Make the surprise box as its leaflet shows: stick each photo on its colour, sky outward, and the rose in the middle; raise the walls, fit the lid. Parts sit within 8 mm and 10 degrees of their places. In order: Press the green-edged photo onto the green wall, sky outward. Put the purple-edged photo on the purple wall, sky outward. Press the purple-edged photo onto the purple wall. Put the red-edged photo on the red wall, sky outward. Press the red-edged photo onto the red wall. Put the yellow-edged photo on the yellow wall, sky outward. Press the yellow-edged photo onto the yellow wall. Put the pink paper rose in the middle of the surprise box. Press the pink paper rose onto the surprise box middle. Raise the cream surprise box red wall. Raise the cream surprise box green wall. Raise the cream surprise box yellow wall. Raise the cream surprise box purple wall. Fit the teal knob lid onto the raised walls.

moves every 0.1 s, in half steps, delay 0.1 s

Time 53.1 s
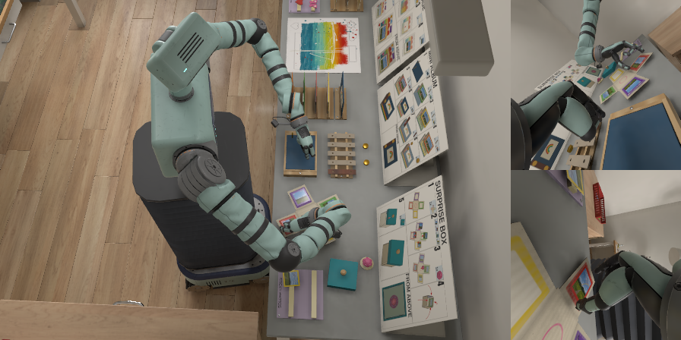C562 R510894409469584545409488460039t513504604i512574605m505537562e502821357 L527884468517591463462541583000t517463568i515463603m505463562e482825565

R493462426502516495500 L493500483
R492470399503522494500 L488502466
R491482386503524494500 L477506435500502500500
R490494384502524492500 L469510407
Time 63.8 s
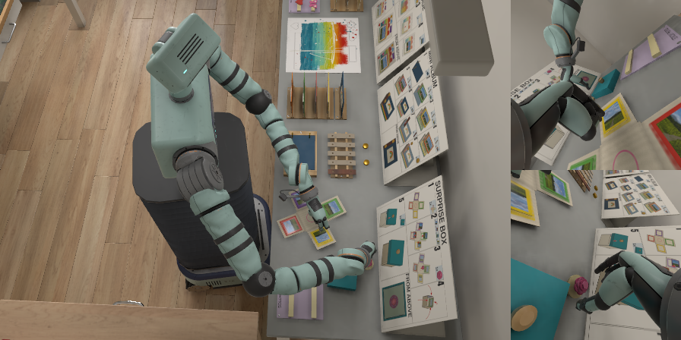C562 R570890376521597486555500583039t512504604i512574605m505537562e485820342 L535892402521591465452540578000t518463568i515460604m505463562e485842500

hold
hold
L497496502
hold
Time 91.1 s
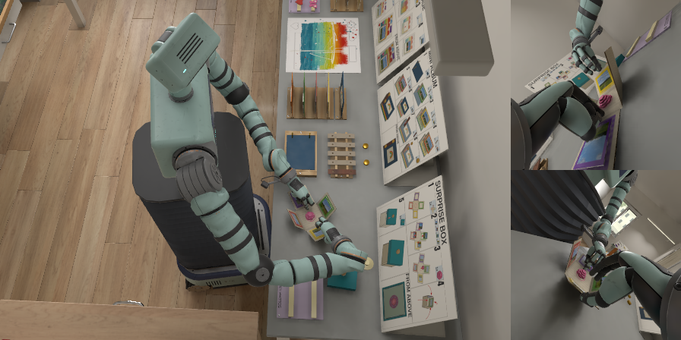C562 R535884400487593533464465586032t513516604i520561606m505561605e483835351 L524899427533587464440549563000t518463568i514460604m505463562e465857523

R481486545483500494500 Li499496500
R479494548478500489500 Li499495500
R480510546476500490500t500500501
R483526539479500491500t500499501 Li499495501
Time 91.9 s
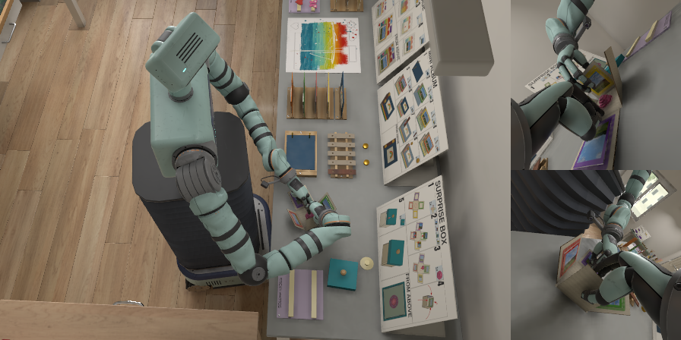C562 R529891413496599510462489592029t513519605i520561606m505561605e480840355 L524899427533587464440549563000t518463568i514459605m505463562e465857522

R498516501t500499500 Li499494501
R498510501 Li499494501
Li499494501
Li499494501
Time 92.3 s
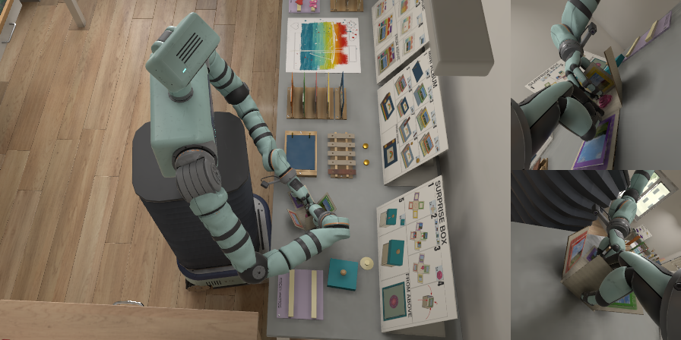C562 R529895414496599510462489592031t513517605i520561606m505561605e480840356 L524899427533587464440549563000t518463568i514459605m505463562e465857522

Li499494501
Li499493501
Ri499500500 L501498502i499493501
L501492502i499493501
Rm500501500 L500482500500498500500i499494501e507496505
Rt500501499 L497472504499492503500i500498500e504498507
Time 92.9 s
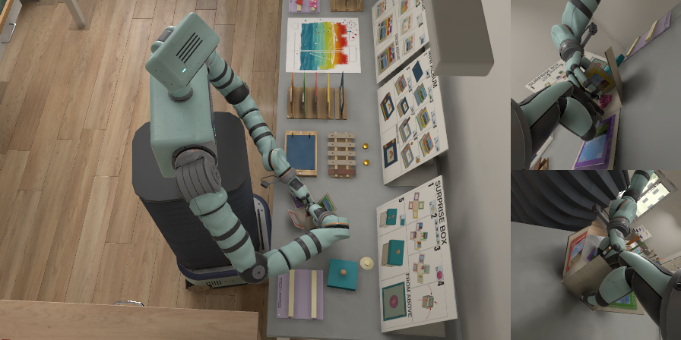C562 R529895414496599510462489592031t512517605i520561605m505561605e480840356 L524899427533588465440548563000t518463568i514456606m505463562e465857523

L492468511499484510500i500502499e490504506
L486474524497468520500i501503499
Rt501501500 L481484536494452531500
L474488544488440536500i500499500
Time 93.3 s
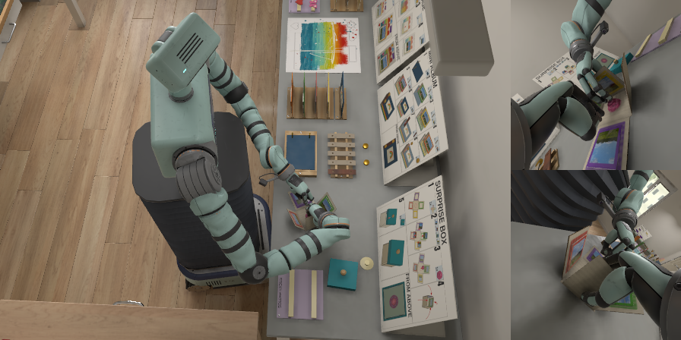C562 R529895414496599510462489592031t513517604i520561605m505561605e480840355 L523893430530590468428544554000t518463568i515460604m505463562e461859523

L472490548485434538500i500499500
L473494550479430537500i499500500e393512440
Rt500502501m500500501 L472496552476430534500e418504459
L474500551473434529500i500499501e445500483
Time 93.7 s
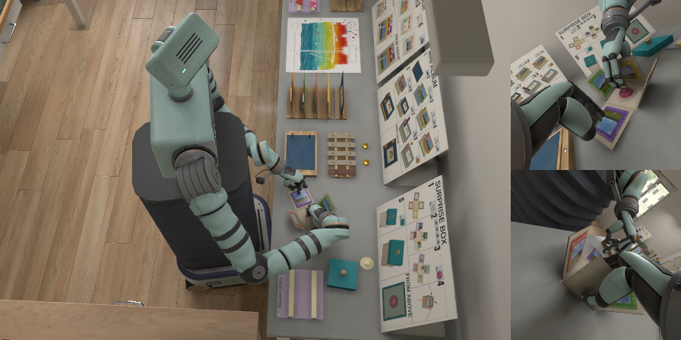C562 R529895413496599510462489592031t513517604i520561605m505561605e480840356 L517892439519593468403522509000t517463568i515462604m505463562e439863513

Rt500502500i501499499 L477506545474442524500i500498501e461500496
L483514530481458515500e474500499
L490522515489476509500
Ri500500501 L496526505495488503500
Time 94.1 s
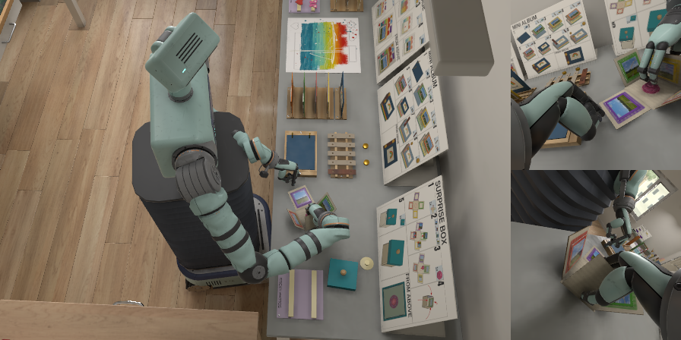C562 R529895414496599510462489592029t513518605i520560605m505560605e480840356 L512893448518589458406502466000t518463568i515460605m505463562e430864512

Ri500501501 L501520497
L502510492500500500500e512500500
L504502491e518500504
L503498494e518500504
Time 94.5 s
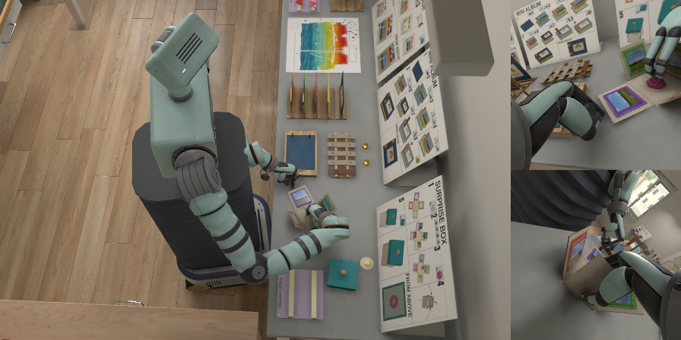C562 R529895414496599510462489592030t513518604i520561605m505561605e480840356 L512898447518588457408500461000t518463568i515460605m505463562e430863511

Ri499500500 L501496497e515502506
L501486497
L502478495
Ri500501500 L502472492e512498498
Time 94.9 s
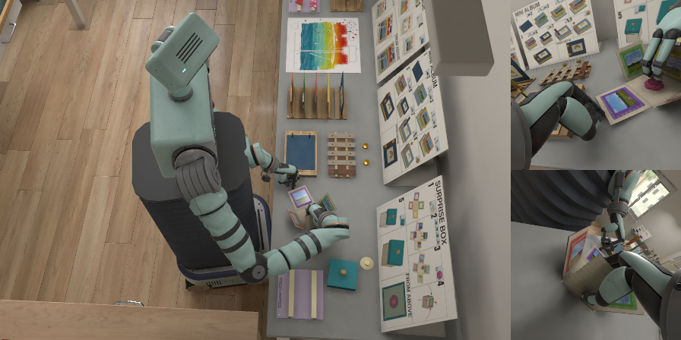C562 R529895414496599510462489592029t513518604i520560605m505560605e480841355 L513897446518588457408500461000t518463568i515460605m505463562e433864511

Rm499502501 L503468489i499499500e525500504
L505466488e529500502
Rt501500500 L506468485e529498498
Rm500502501 L508470482496500497500e525498495
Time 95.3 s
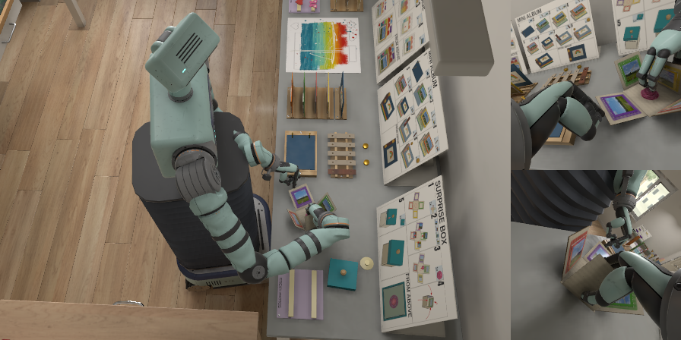C562 R529895414496599510462489592030t513518604i520561605m505560605e480841355 L513891444518588457408500461000t518463568i515461604m505463562e437864512

L509474479489500497500e527498503
L508482477480502493500e530498520
Rt500501500 L510490476470502487500i499497501e524498530
L511502475462500485500e515500531
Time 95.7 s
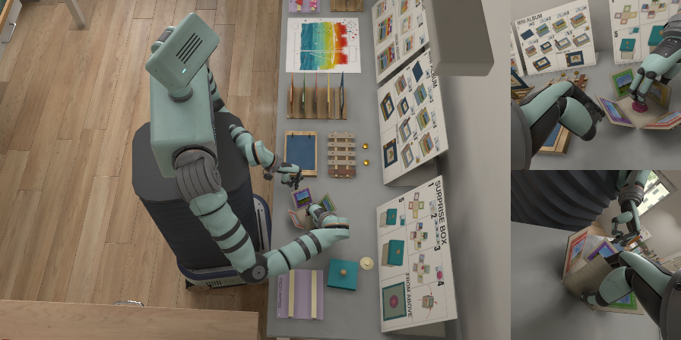C562 R529895413496599510462489592031t513518605i520561605m505561605e480840356 L516886439521584450408500461000t518463568i515462604m505463562e443863513

L512514477460500486500i500498501e510500526
Ri500499500 L514522481466500489500e509500516
L514524483473500492500e507498505
L509518488479500496500
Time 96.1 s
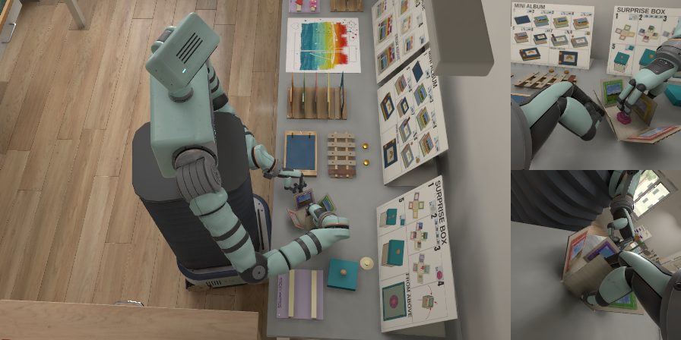C562 R529895414496599510462489592031t513518605i520561605m505561605e480840355 L519889433529564429408499461000t518463568i515460605m505463562e446863518

L505512493488500500500
L502504499496500500500
L500498500
Li499500500
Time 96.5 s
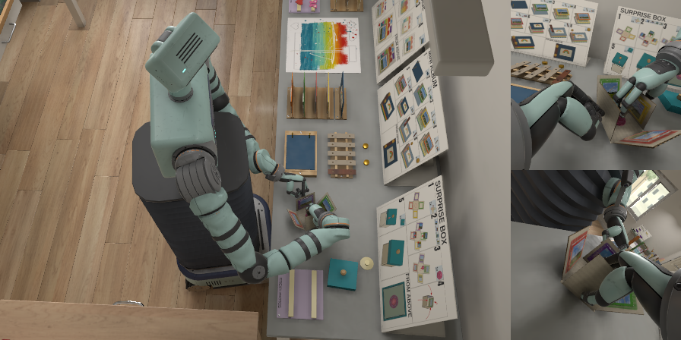C562 R529895414496599510462489592031t513518605i520561605m505561605e480840356 L521892431530558424408496462000t518463568i515460605m505463562e446863518

Ri501499500
Lt501492505i499494501m500505503
Lt501486508i499490502
Ri500499500m501502501 Lt501487508i498488502m500505503
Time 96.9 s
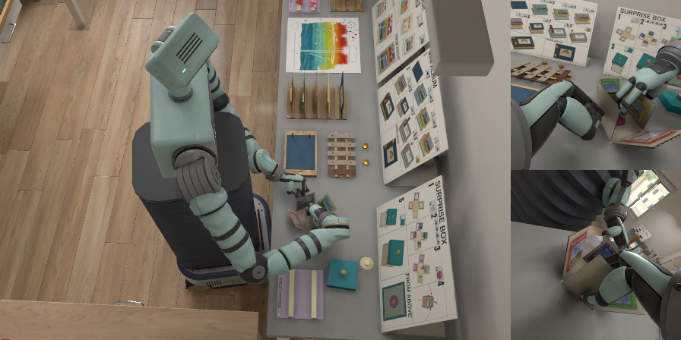C562 R529895414496599510462489592030t513518605i520561605m505561605e480840356 L521892431530558424408497462000t518462569i514459605m505464563e446863517

Lt499505515i498483502m500503505
Rt499501500 Lt498519518i498483500m500503505
Rm500502501 Lt500518517i498483500m500502506
Ri499499500 Lt500522514i498483498m500502506
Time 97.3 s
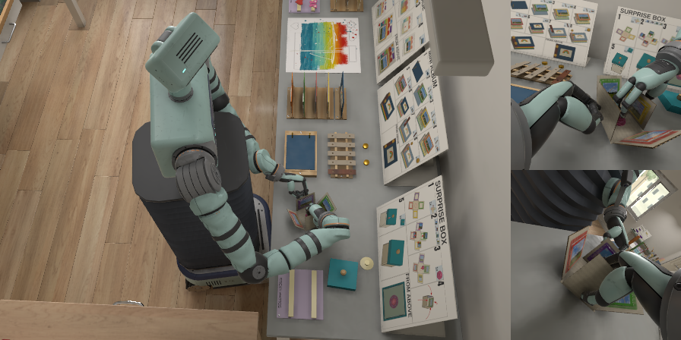C562 R529895414496599510462489592030t513518605i521561605m506561605e480840356 L521892431530558424408497462000t517460585i512440608m505470570e446863517

Lt501523510i498483498m499501505
Lt501524508i498483496
Ri499500500 Lt501523505i498484496
Rt500501499 Lt502521502i499484495m500500501
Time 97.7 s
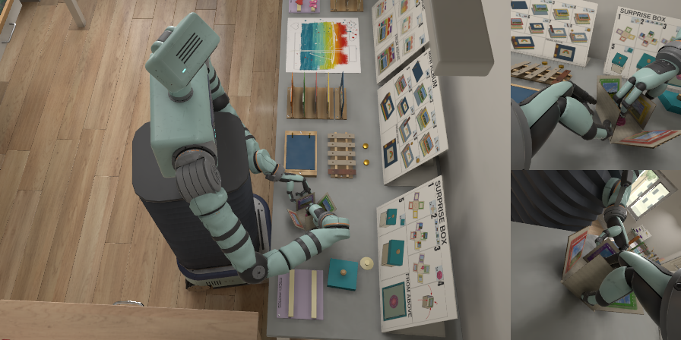C562 R529895414496599510462489592030t512518605i520560605m505561605e480840356 L521892431530558424408497462028t517488600i510422607m505472576e446863517

Lt500521499i502484494
Lt498520496i503484493
Lt497513497i503491496
L499498503i501494497
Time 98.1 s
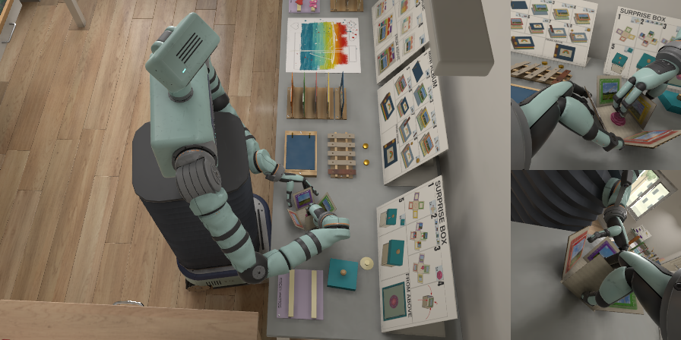C562 R529895413496599510462489592030t512518604i519561605m505561605e480840356 L521892431530558424408497462063t518514602i511404600m505472577e446863517

Lt498506497i500494496
Rt500501500i501500500 L498500501i500494496
L498502501t499505497i500495496
Rt501501501 L498504501t500505497i500495496
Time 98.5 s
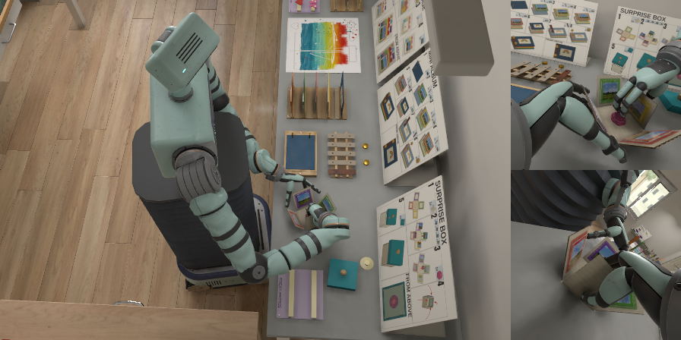C562 R529895413496599510462489592030t512518604i520561605m505561605e480840356 L521892431530558424408497462075t515522599i512396596m505472577e446863517

L498504501i500495496
L499506498i500496497
L501508497i500496497
L502510492i500495496
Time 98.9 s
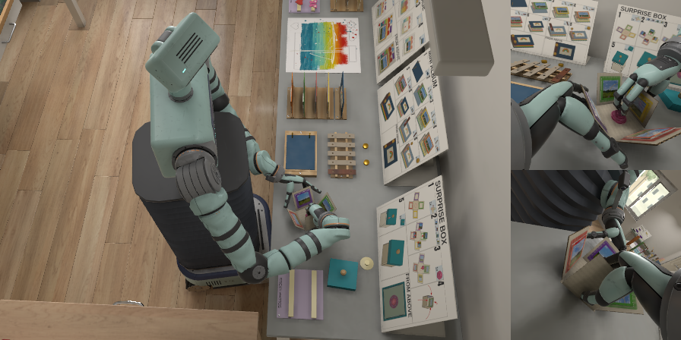C562 R529895414496599510462489592030t513518605i520561605m506561605e480840356 L521894430530558424408497462080t515525597i512393594m505472577e446863517

L504510486i501495496
R498500501 L505508484i501495496
Rm499502501 L506506483i501496496
L507502484e516496487
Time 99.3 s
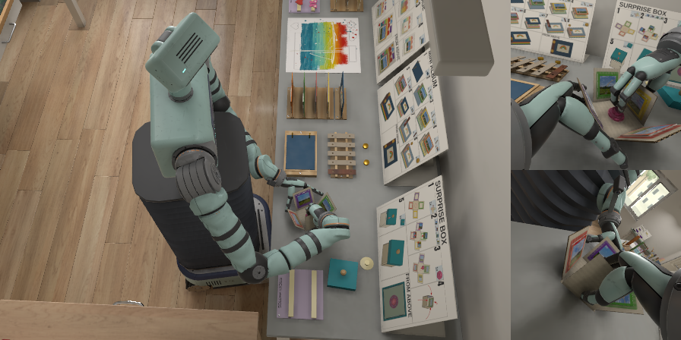C562 R529895413496599510462489592030t513518605i520561605m506561605e480840356 L522896428530558424408497462081t515525596i512388589m505472577e447862513

Rt500500499i499500500 L505496488e519496494
Rm500501501 L502494492e517496497
L502492495m501501500e516496500
Le510498501
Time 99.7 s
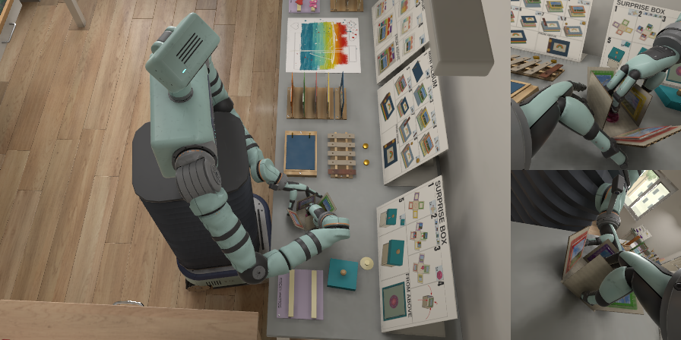C562 R529895413496599510462489592030t513518604i520561605m505561605e480840355 L523897425530558424408497461081t515525596i513387589m505472577e450862511

Lt500502498
Rt500501500
Lt501502498m499500500
Lt503500500i504497498m499499502
Rt500501501i501501501 Lt499496503i505506505m499499503
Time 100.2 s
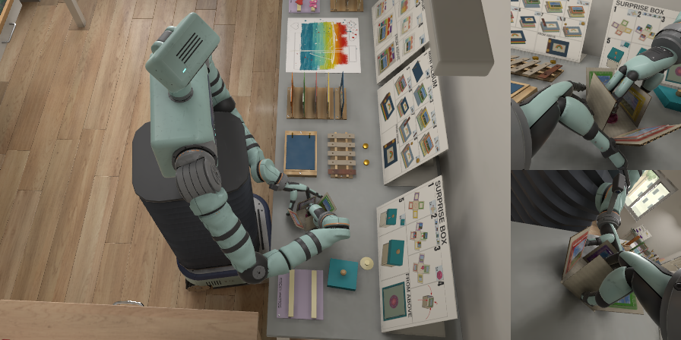C562 R529895413496599510462489592031t513517604i519561605m505561605e480840356 L524896424530558424408497462081t514528594i513387589m505472577e452861512

Li505506505m500499504
Ri501501500 Li504506505
Li504507505m501499503
Li504507504m501499501
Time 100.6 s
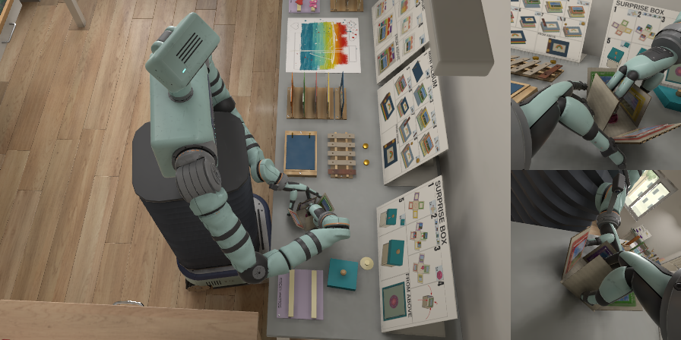C562 R529894413496599510462489592031t513517605i520561606m505561606e480840356 L523896424530558424408497462080t513524597i518392594m505472580e452861512

Lt500499501i504507504m501499499
Rt500501499i500499500 Lt500498501i502507504m501500498
Lt500498501i499507503m500501497
Rm500502500
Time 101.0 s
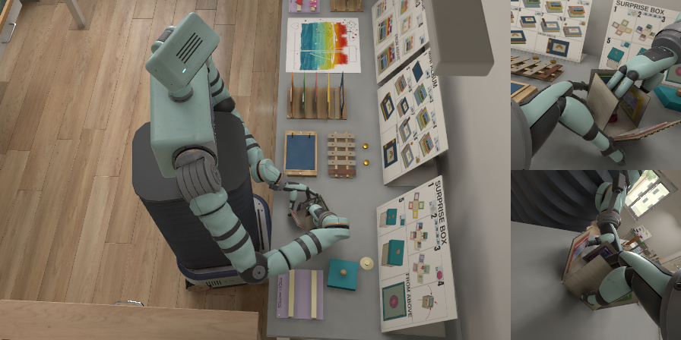C562 R529894413496599510462489592030t513518605i520561605m505561605e480840356 L523896424530558424408497462074t513523598i522402599m506472579e452861512

hold
Lm500500501
Lm499500503
Ri499500500 Lt502500500i498503502m499500502
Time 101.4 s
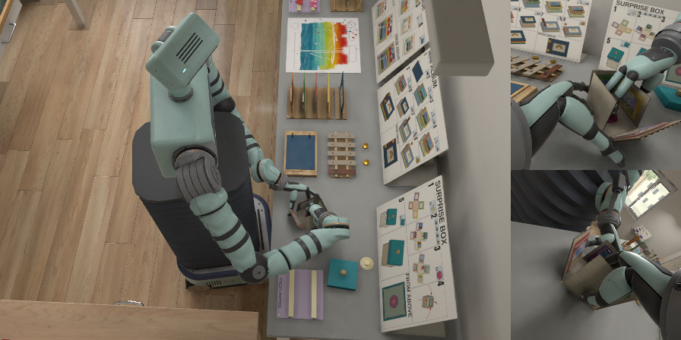C562 R529895413496599510462489592031t513518604i520561605m505562605e480840356 L523896424529558424408497462072t513523598i521405600m506473578e452861512

Lt501493504i498506502
Rm500500501 Lt498493504i498507502m500499499
Rt500502500 Lt493493503i498507502m501499498
Li498507502
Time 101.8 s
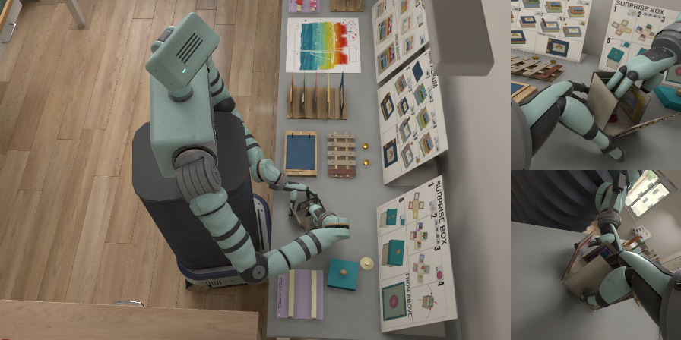C562 R529895413496599510462489592031t513518604i520561605m505562605e480840356 L523896424529558424408497462064t512518600i519410602m505472578e452861512

Lt493497500i498505502m501500498
Lt500498501m501500499
Lt502499501m501501499
Lt504499501i499504501m500501501
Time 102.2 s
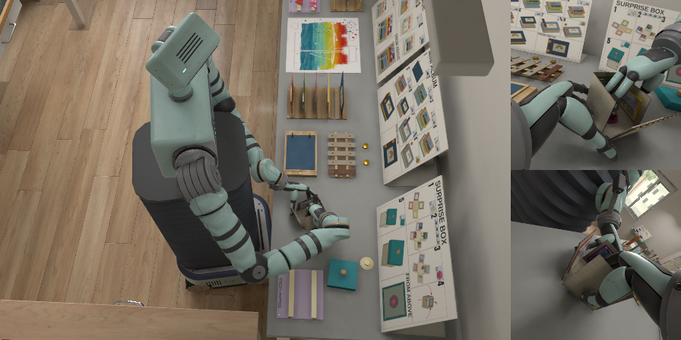C562 R529895414496599510462489592031t513518604i520561605m505562605e480840356 L524896424530558424408497462060t506515601i517412603m506472576e452861512

L497498499t503498501
Ri501500500m500499500 Lt504497502m499501502
Lm499500502
Lm499499502
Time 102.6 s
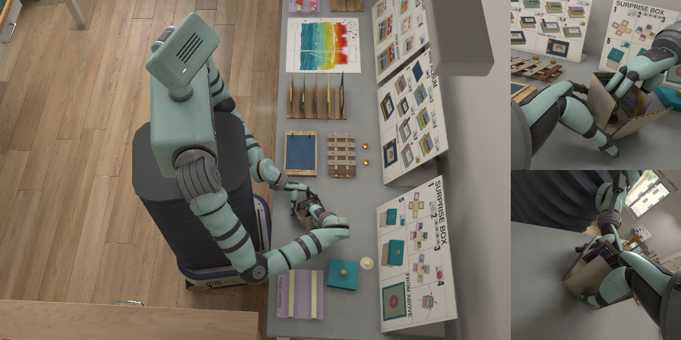C562 R529895413496599510462489592031t513518604i520561605m506561605e480840355 L524896424530558424408497462057t510512602i517413603m506473578e452861512

Lt500498501m499498502
Lt503495501i500506502m499499502
Lt503496501m500500501
Lm501501499
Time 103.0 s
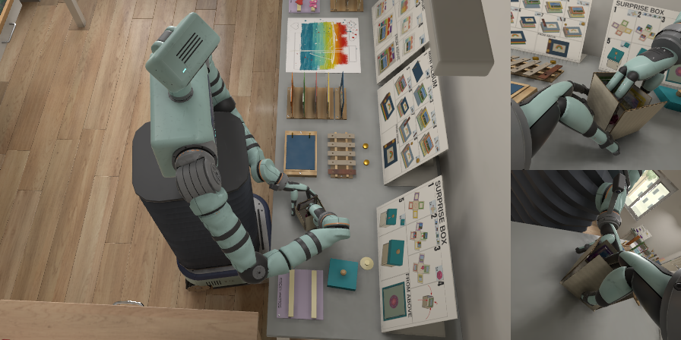C562 R529895413496599510462489592031t513518604i520560605m506561605e480840356 L524896424530558424408497462055t511511603i517413604m505472579e452861512

Rt500502500 Lt501498501m501502497
Lt499498501m501501498
Ri499501500 Lt498498501
Lt498499500
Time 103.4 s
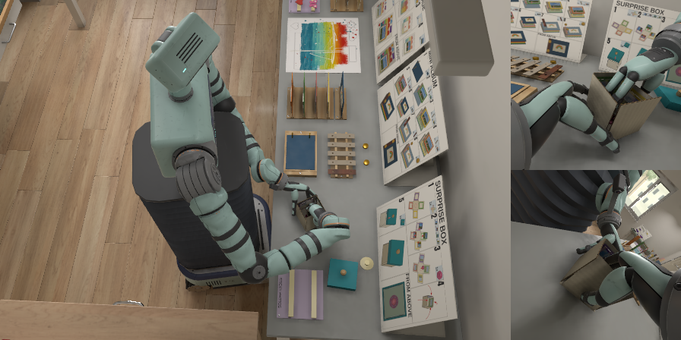C562 R529895413496599510462489592031t513517605i521560605m506561605e480840355 L524896424530558424408497462053t510509603i517414604m506474577e452861512

hold
Rt500503500 Lt499499500m500499501
Lm499499501
Lm499499502
